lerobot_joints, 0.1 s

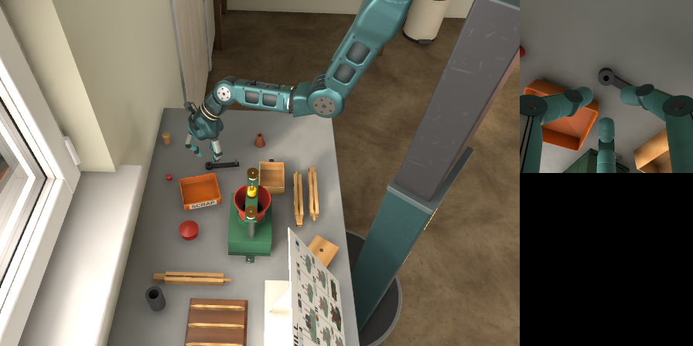R joints -20 9 75 23 -50 143, 450 169 80, -1 0 -100, -68 -74 1, 34, tips 0 -25 152, 22 13 152, -22 13 152. Torso joints 831. Base. Camera -189 758 1042, 38 -50 -78, -78 -63 3
{"j1.pos": -20.0, "j2.pos": 9.0, "j3.pos": 74.9, "j4.pos": 22.6, "j5.pos": -50.0, "j6.pos": 143.3, "grip.pos": 23, "thumb_x.pos": 0.0, "thumb_y.pos": -25.2, "thumb_z.pos": 152.3, "index_x.pos": 21.9, "index_y.pos": 12.7, "index_z.pos": 152.3, "middle_x.pos": -21.7, "middle_y.pos": 12.5, "middle_z.pos": 152.4, "t1.pos": 830.9, "forward.pos": 0.0, "left.pos": 0.0, "turn_left.pos": 0.0}

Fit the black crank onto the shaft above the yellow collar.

{"j1.pos": -19.7, "j2.pos": 10.2, "j3.pos": 68.9, "j4.pos": 23.5, "j5.pos": -44.3, "j6.pos": 142.2, "grip.pos": 23, "thumb_x.pos": 0.0, "thumb_y.pos": -25.0, "thumb_z.pos": 152.1, "index_x.pos": 22.4, "index_y.pos": 12.9, "index_z.pos": 152.2, "middle_x.pos": -21.7, "middle_y.pos": 12.6, "middle_z.pos": 152.3, "t1.pos": 831.0, "forward.pos": 0.0, "left.pos": 0.0, "turn_left.pos": 0.0}
